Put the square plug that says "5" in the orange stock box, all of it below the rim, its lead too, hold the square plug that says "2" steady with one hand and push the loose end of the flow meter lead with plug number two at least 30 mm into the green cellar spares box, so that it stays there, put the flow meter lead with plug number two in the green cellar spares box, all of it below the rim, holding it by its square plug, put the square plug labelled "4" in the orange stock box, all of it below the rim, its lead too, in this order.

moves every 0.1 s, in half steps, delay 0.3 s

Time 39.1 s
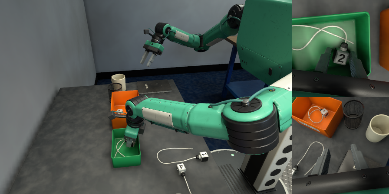C533 R497610503451576457434500575044e595605574 L479653398479596517519487597038e554569327

L568452457496484511500
L587478446493480513500
L594492442493478513500
L591494443493478513500
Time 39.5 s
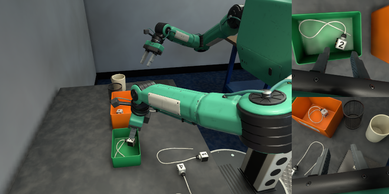C533 R497610503451576457434500575044e595605574 L485637395475596514514489598044e557560320

L593496444493478513500e555496442
L593496444493478513500e556500446
L593496444493478515500e557504450
L591496443493480513500e561508451
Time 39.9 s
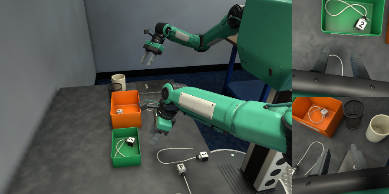C533 R497610503451576457434500575044e595605574 L505635383463593505499494600044e568557304

L589494445493480513500e560510457
L577496452494482511500e550508467
L558496465496486509500
L537498477497490505500
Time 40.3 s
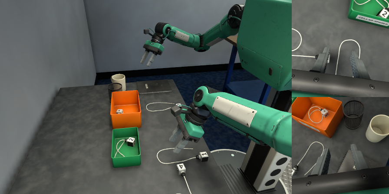C533 R497610503451576457434500575044e595605574 L524634370454588494484498599044e581557293

hold
hold
hold
hold
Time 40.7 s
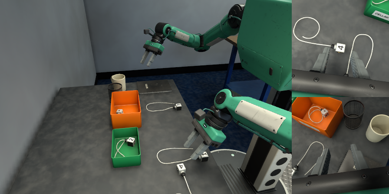C533 R497610503451576457434500575044e595605574 L535633364449585487475499597044e590559287

hold
L498524502
L491550502500502500500
L487568503e482532517
L485570501
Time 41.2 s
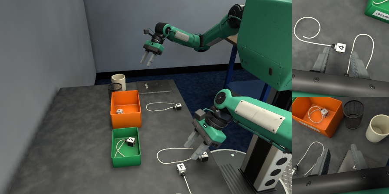C533 R497610503451576457434500575044e595605574 L535633364449585487475500597044e590559287

L489558502
L494544501
L494536499
L494532499
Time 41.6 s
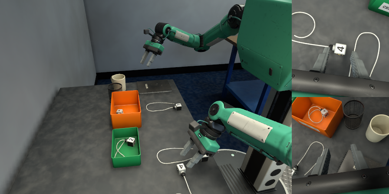C533 R497610503451576458434500575044e595605574 L532646365449585487475500597044e587566290

L498518498
hold
L502500498
L502500500500502500460
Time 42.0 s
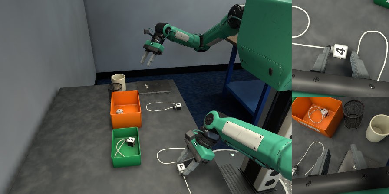C533 R497610503451576458434500575044e595605574 L530655365449585487475500597044e586571292

L502500500500502500460
L502500498500500500463
hold
hold
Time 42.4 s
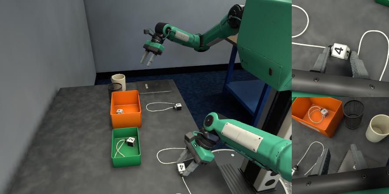C533 R497610503451576458434500575044e595605574 L530656365449585487476500597037e586571292

hold
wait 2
L501492496e496488499
L500480498
L500460500
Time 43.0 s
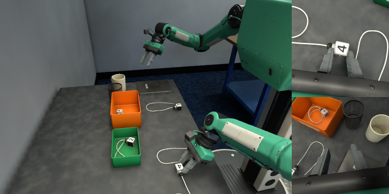C533 R497610503451576457434500575044e595605574 L530655365449585487476500597027e586571292

L502446502
L500432502500502500500e500460492
L495420505500502498500
L493406507500502498500
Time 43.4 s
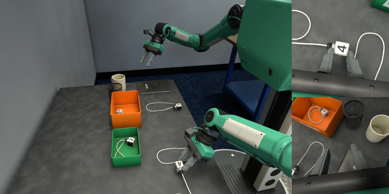C533 R496610503451576457434500575044e595605574 L530650365449585487476500597027e586568291

L492398509500502498500e497446495
L487394516500504498500e490440500
L481398523500504498500e480442510
L478402530498504498500e472446519
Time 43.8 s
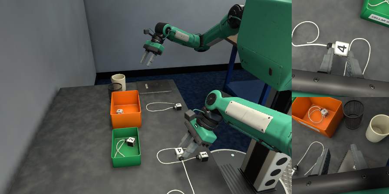C533 R497610503451576458434500575044e595605574 L528632366450586489477500597027e587559289

L474404536498506498500e469450522
L470406545500506498500e461448533
L468412549501506496500e457452538
L464416558e452454543
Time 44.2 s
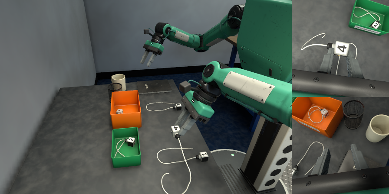C533 R497610503451576458434500575044e595605574 L524610371451587490481500598027e583547291

L462426564500504498500e448460555
L459434569500506498500e447462561
L459442573500506498500e445468568
L458454577500504498500e447474571
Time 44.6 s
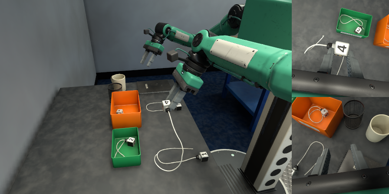C533 R497610503451576458434500575044e595605574 L516592383453588492484500599027e574536298

L458464583
L455474589502502498500
L455482593
L456490593500502498500
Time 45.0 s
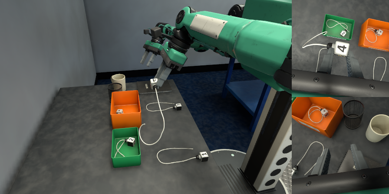C533 R497610503451576458434500575044e595605574 L507581399455589494488501599027e563529313

L456494595
L456496597502502498500e460500604
L456494597
L456494595
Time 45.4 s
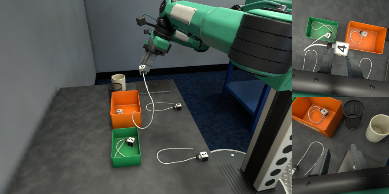C533 R497610503451576458434500575044e595605574 L497578420457590495489501599027e552527332

L456496593500500500500
L460494584500502498500
L465494572
L472496558
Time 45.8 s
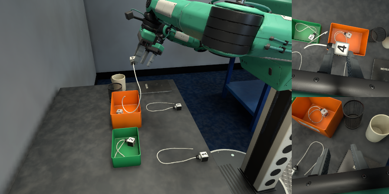C533 R497610503451576458434500575044e595605574 L487577441458591495489500599027e545527354

L478496547
L483496531
L490498520500500500500
L496498509
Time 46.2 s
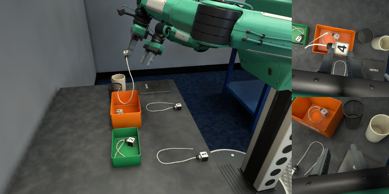C533 R497610503451576458434500575044e595605574 L479577456460591496490500600027e543528373

hold
hold
hold
hold
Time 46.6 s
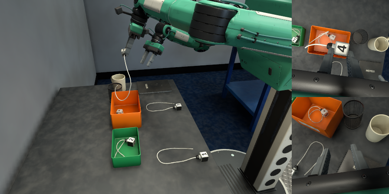C533 R497610503451576458434500575044e595605574 L477577461460592496490500600027e543529381

hold
hold
hold
hold
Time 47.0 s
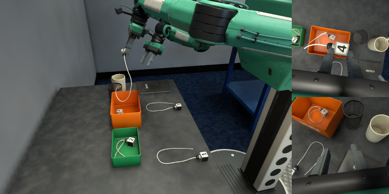C533 R497610503451576457434500575044e595605574 L477576461460592496490500600027e543529380

hold
hold
L502502498
L502528498
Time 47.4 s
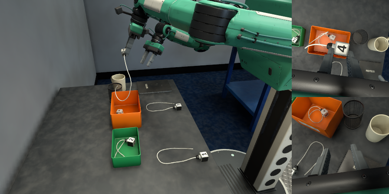C533 R497610503451576457434500575044e595605574 L477576461460592496490500600027e543529380

L504556501
L502576500
L502584500
L502588498
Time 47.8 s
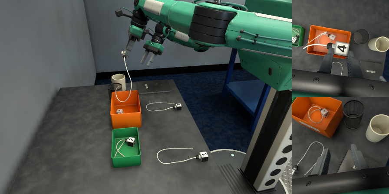C533 R497610503451576457434500575044e595605574 L477581461460592496490500600027e543530380

L504588499502500498500
L502590498503500496500
L502590498501500494500
L502590498499500494500
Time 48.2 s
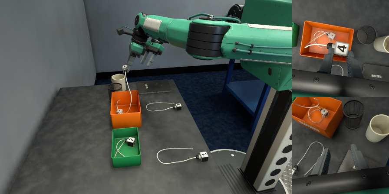C533 R497610503451576457434500575044e595605574 L477599461460592496490500600027e541539381

L502588498502500492500
L502588498502500492500
L502586498502500492500
L502586498501500494500
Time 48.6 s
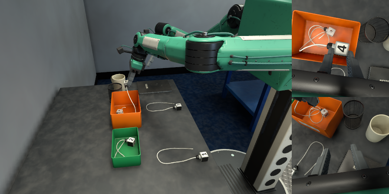C533 R497610503451576457434500575044e595605574 L477619461465593496490500600027e541551383

L502584498501500494500
L502570498501500496500
L501554496501500496500
L500540498
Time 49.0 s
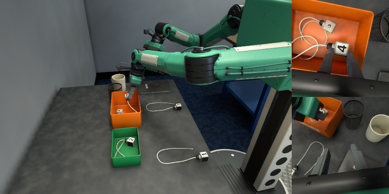C533 R497610503451576458434500575044e595605574 L477639461470595497490500600027e543563386

L502534498500500500517
L502518498
hold
hold
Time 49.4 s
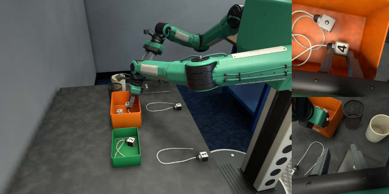C533 R497610503451576458434500575044e595605574 L476651461473596497490500600027e545571391

hold
hold
hold
hold
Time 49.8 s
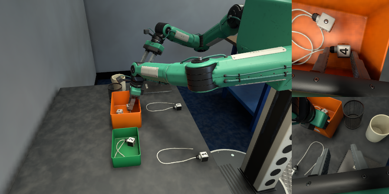C533 R497610503451576457434500575044e595605574 L476653461473596497490500600044e546572391

L504468499
L504436499
L502408498
L505394497
L509388494
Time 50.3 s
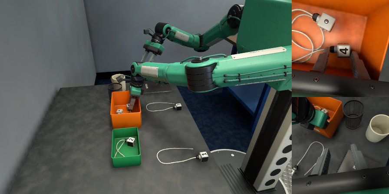C533 R497610503451576457434500575044e595605574 L477651461473596497490500599044e545571391

L516388491
L525394487
L530402484
L528422485
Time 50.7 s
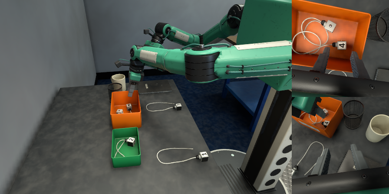C533 R497610503451576457434500575044e595605574 L477629461472596497490500599044e542559385

L520444490
L511470494
hold
hold
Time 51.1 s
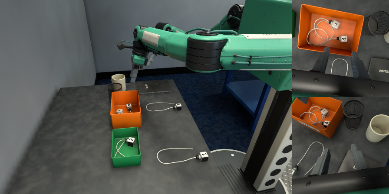C533 R497610503451576457434500575044e595605574 L482609458472596497490500600044e541547377

hold
hold
hold
hold
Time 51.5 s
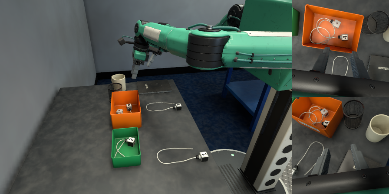C533 R497610503451576457434500575044e595605574 L483605458472596497490500600044e541545376

hold
hold
hold
hold
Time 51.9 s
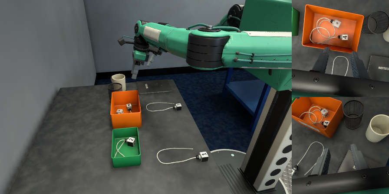C533 R497610503451576457434500575044e595605574 L483605458472596497490500600044e541545376

hold
hold
hold
hold
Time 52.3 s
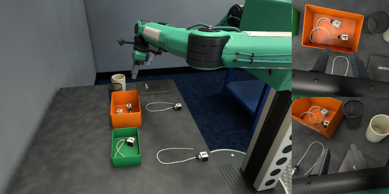C533 R497610503451576457434500575044e595605574 L483605458472596497490500600044e541545376

done
